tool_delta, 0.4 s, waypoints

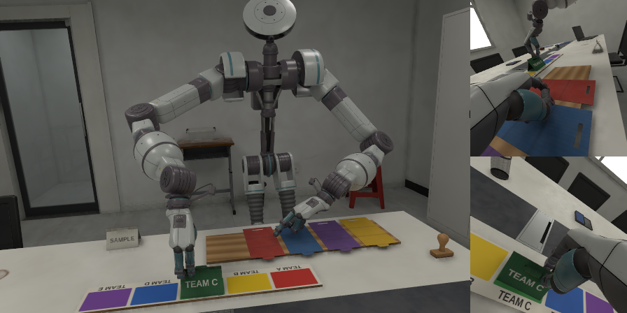R -158 486 786, -1 99 10, 4 10 -99, 2, tips 22 45 154, 30 66 155, 6 68 154. L 186 550 1093, -41 91 8, 67 24 70, 0, tips 44 -96 117, 40 -136 150, 7 -50 81. Base. Camera 564, -1 21 98, 100 6 0

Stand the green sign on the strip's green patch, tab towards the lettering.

R500500502499501500507t500496500i500505500m500505500 L499499501500500499501t500500500i500500500m500500500 B500500500
